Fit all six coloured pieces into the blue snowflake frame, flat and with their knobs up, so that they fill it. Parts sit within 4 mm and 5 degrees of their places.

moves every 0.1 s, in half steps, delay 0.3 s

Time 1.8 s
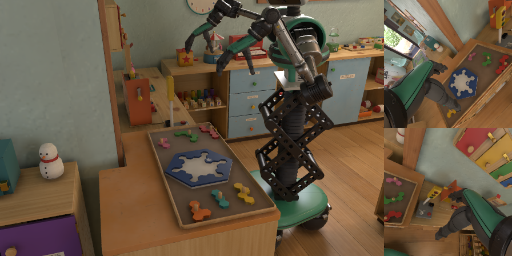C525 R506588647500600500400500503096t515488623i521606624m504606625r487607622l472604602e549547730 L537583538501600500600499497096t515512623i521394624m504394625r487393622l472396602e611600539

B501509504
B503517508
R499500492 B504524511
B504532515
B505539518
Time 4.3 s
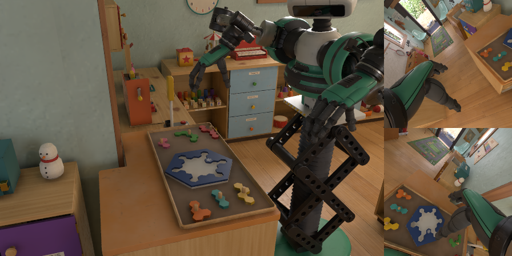C525 R514588509500600501404500472096t515488623i521606624m504606625r487607622l472604602e529547602 L578583415501600500596499529096t515512623i521394624m504394625r487393622l472396602e648600440

hold
hold
R501500497
hold
hold
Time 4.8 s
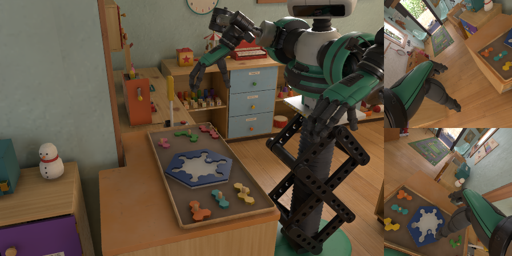C525 R514588510500600500404500471096t515488623i521606624m504606625r487607622l472604602e529547602 L578582416501600500596499529096t515512623i521394624m504394625r487393622l472396602e648600440

hold
hold
hold
E495501
E475503
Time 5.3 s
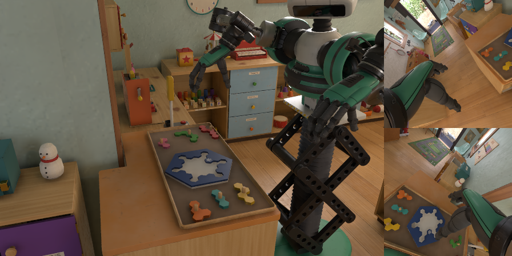C525 R514588510500600500404500471096t515488623i521606624m504606625r487607622l472604602e529547602 L578582416501600500596499529096t515512623i521394624m504394625r487393622l472396602e648600440

E444506
E410509
E383512
E370513
E372513
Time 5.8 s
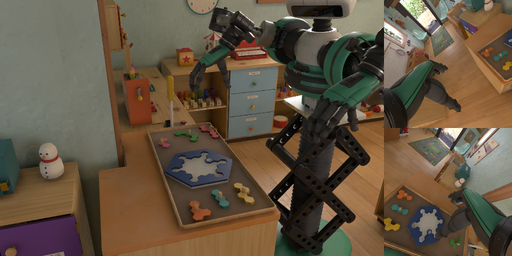C525 R514588510500600500404500471096t515488623i521606624m504606625r487607622l472604602e529547602 L578582416501600500596499529096t515512623i521394624m504394625r487393622l472396602e648600440

E391511
E424508
hold
hold
hold
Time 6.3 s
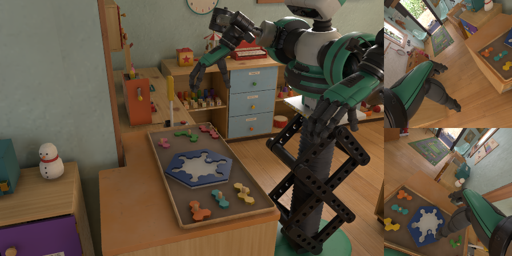C525 R514588510500600500404500471096t515488623i521606624m504606625r487607622l472604602e529547602 L578582416501600500596499529096t515512623i521394624m504394625r487393622l472396602e648600440

hold
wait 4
Li501500500r500508501l500501501
Li502500500m501500500r500538496l502520507
Lm502500500r502563471l505552498
Li502500500r502552450l507562471
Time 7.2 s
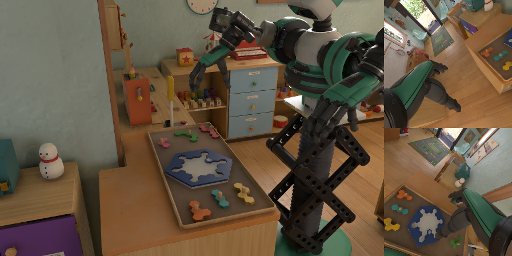C525 R514588510500600500404500471096t515488623i521606624m504606625r487607622l472604602e529547602 L578582416501600500596499529096t515512623i521394624m504394625r487395622l472396602e648600440

Lr502524452l505539452
Lr501504474l501512463
Ll500499484
hold
R502500500 Lr500500499l501500498
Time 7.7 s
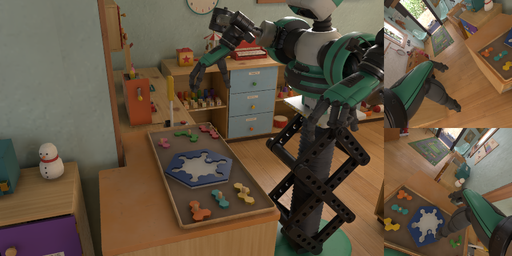C525 R514588510500600500404500471096t515488623i521606624m504606625r487607622l472604602e529547602 L578582416501600500596499529096t515512623i524395624m506394625r490460569l478462565e648600440

R505504497495500495500
R514512490488502488500
R524518482481504478500e495516505
R533522473475506467500e494518509
R544524469467510456500e493522519
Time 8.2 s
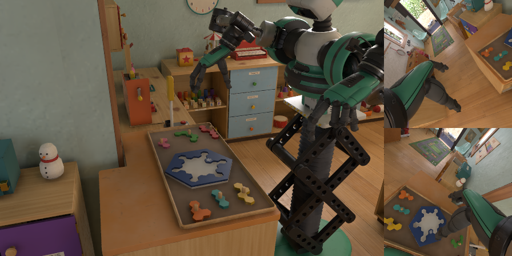C525 R515589509504600496404503472096t515488623i521606624m504606625r487607622l472604602e528548603 L578582416501600500596499529096t515512623i524395624m506394625r490460566l479461560e648600440

R555520465459516446500e492530523
R564514461455522435500e490546523
R566498459451526422500e491550527
R564482459449534410500e494548535
R555460463449542398500e496554536
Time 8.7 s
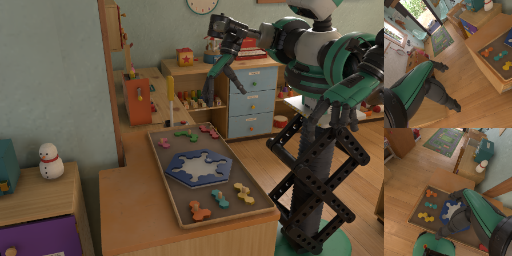C525 R530594499542584464409535477096t515488623i521606624m504606625r487607622l472604602e526556607 L578582416501600500596499529096t515512623i524395624m506394625r490460566l479461560e648600440

R538442470451546386500e499560542
R509426481453552374500e503562549
R476416496457556362500e507560550
R439420512461558353500e513560555
R401432529462558345500e517560554
